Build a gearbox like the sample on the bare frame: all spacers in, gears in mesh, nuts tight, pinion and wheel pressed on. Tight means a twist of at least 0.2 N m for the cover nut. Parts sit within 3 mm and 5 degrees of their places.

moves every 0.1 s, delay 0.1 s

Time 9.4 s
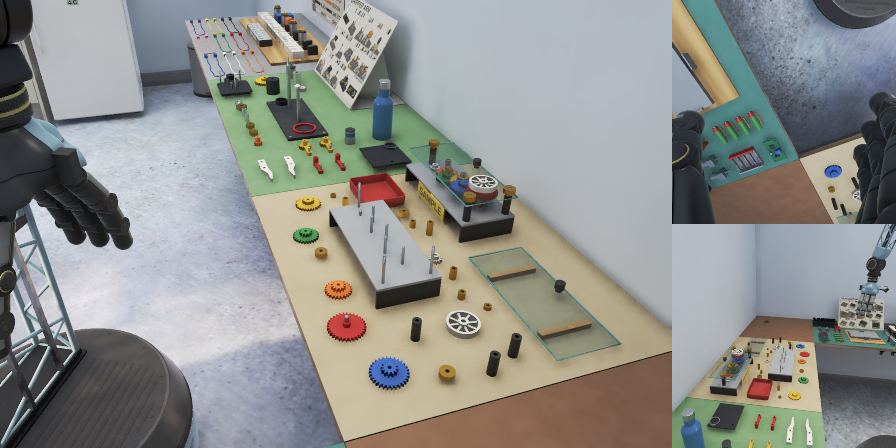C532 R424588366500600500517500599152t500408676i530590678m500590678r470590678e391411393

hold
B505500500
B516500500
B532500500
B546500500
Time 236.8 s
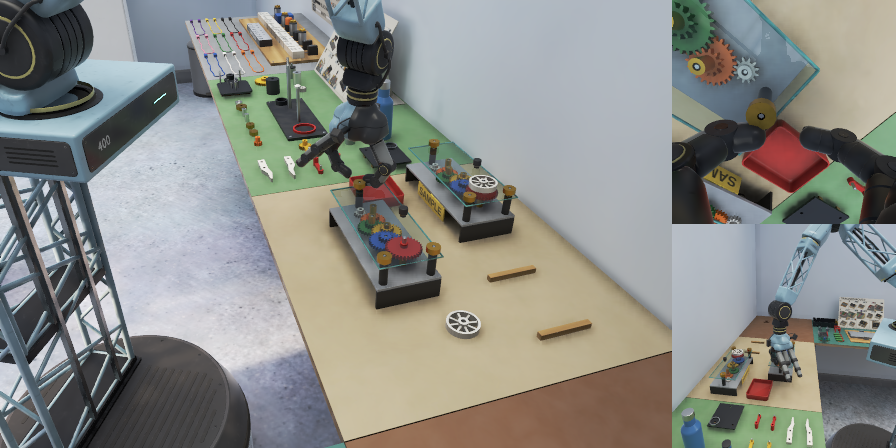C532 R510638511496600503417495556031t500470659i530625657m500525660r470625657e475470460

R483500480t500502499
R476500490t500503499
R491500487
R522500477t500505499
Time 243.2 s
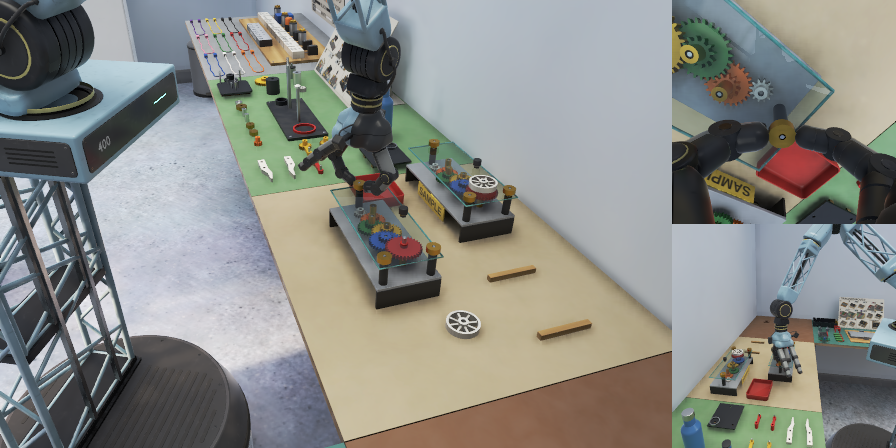C532 R510638507495600505420493560021t500475658i530623658m500519660r470623658e475471455

R500500500500504500500t500518490i500493506m500473483r500492506
R500500500500523500500t500519490i500492506m500472483r500492506
R500499500500544500500i500492506r500492506
R500499500500556500500t500518491i500492506r500492505
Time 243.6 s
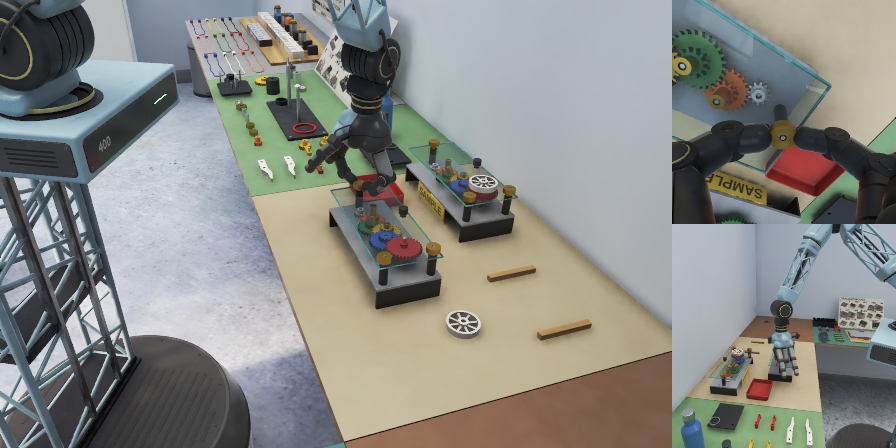C532 R510638507496600506442493581018t500477657i530614666m500518659r470614666e474469460

R500499500500559500500i500492505r500492505
R500499500500559500500i500492505r500492505
R500499500500559500500i500493504r500492505
R501499500500559500500i500493504r500492505
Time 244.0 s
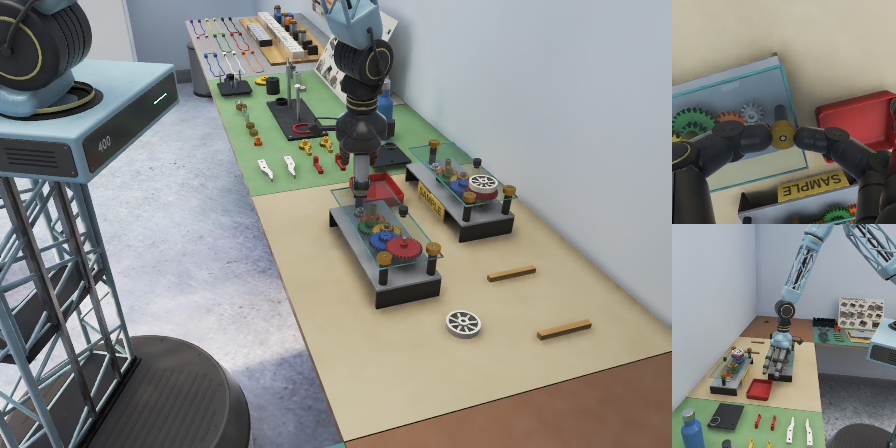C532 R510638507502600507520492598018t500477657i530605672m500519659r470604672e470464473

R501499500500559500500r500492504
R501499500500559500500
R498500501500559501500i500497501
R498500502499559500500r500497501
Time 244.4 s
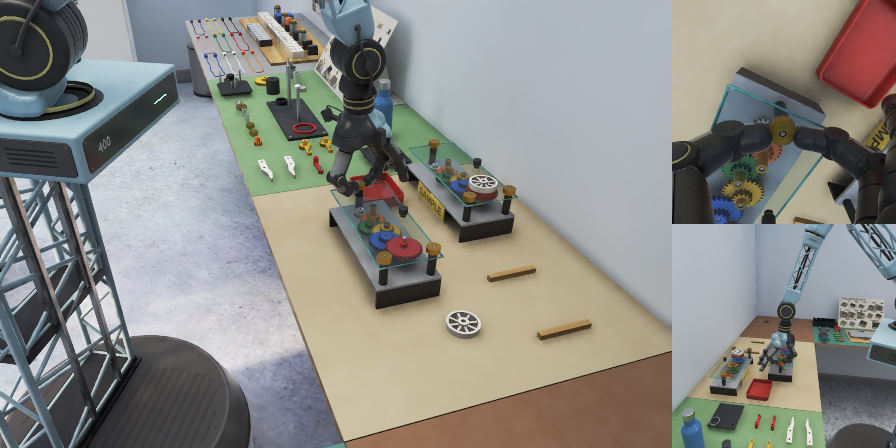C532 R511638506506600505586492550017t500477657i530599675m500518659r470596676e466462487

R498500503499554500500i500497501
R498500505499535500500i500496501
R499500506
R500500505499502501500
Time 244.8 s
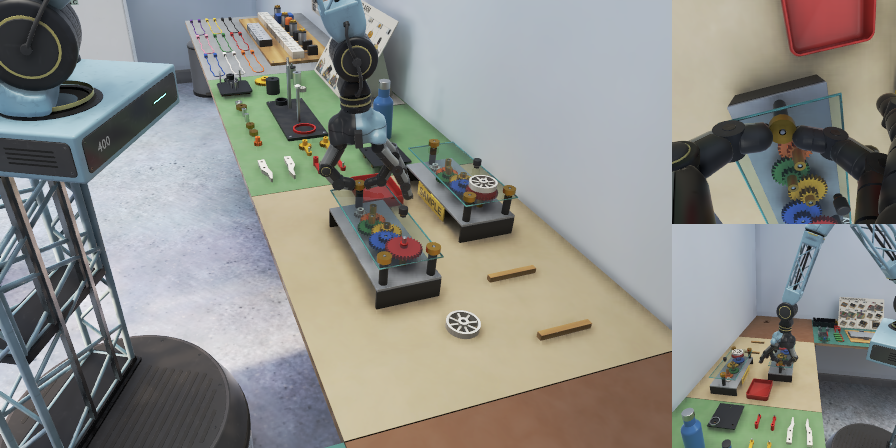C532 R511638505507600501600493500017t500478657i530594676m500518660r470594676e463462498

hold
hold
Rt500509496m500485492
R500500505t500500501m500499500
Rt500499500m500500501
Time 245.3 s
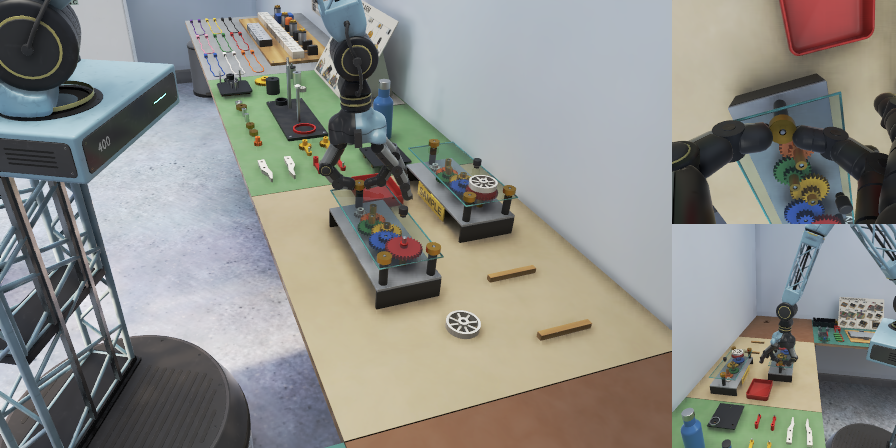C532 R511638506507600501600493500018t500477657i530594676m500518660r470594676e463462498

Rm500501500
Rt500500499
Rt500500499i500502499m500500499r500502499
R500500501t500496500i500504498m500504499r500504498
